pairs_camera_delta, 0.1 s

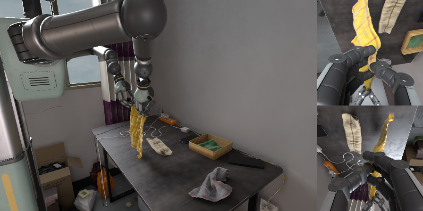R -67 31 853, -2 77 64, -84 33 -43, 0, tips 0 -5 146, 23 -2 145, 0 11 150, -23 -3 145. L -167 -6 1014, 40 91 -5, 84 -35 42, 0, tips 0 7 146, 23 -1 145, 0 -10 149, -23 2 144. Base. Camera 1255, -4 -97 -23

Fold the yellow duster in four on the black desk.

R: position x=-12 y=+3 z=+0 rotation rx=-1.8 ry=+7.3 rz=+2.1 thumb thumb_x=+0 thumb_y=+10 thumb_z=-5 index index_x=+0 index_y=+0 index_z=+0 middle middle_x=+0 middle_y=-15 middle_z=-5 ring ring_x=+0 ring_y=+1 ring_z=+0 | L: position x=+3 y=-1 z=+3 rotation rx=+2.6 ry=+5.9 rz=+2.8 thumb thumb_x=+0 thumb_y=-10 thumb_z=-5 index index_x=+0 index_y=+0 index_z=+0 middle middle_x=+0 middle_y=+13 middle_z=-4 ring ring_x=+0 ring_y=+0 ring_z=+0 | base forward=+0 left=+0 turn_left=+0.0
